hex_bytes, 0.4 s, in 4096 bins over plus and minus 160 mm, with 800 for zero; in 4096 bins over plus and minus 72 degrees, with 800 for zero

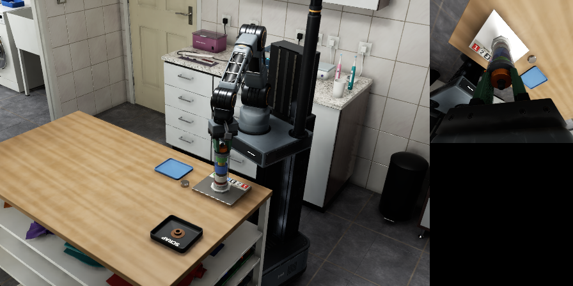R 48 798 1397, 0 100 0, -94 0 -33, 34. Base. Camera 1001, 1 49 87, 100 -3 0

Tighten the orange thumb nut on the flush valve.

7FC7FC8047FC8099A67F5800800800
